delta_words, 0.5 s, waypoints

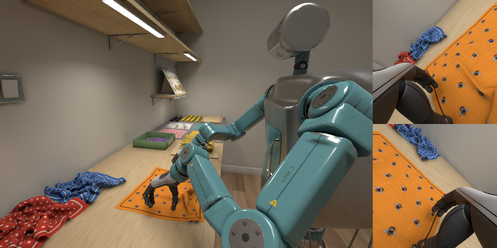R -7 406 808, -2 100 1, -95 -2 30, 62, tips 15 9 125, 21 86 126, 4 85 125. L -76 407 554, -2 100 1, 97 3 -25, 62, tips 15 -9 124, 21 -85 126, 4 -85 125. Base. Camera 1220, 0 22 98, 100 -1 0

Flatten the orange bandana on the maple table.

R down 19 tipaway 0 open 1t500500500i500500500m500500500 L left 1 down 18 tipaway 0 open 1t500500500i500500500m500500500 B500500500
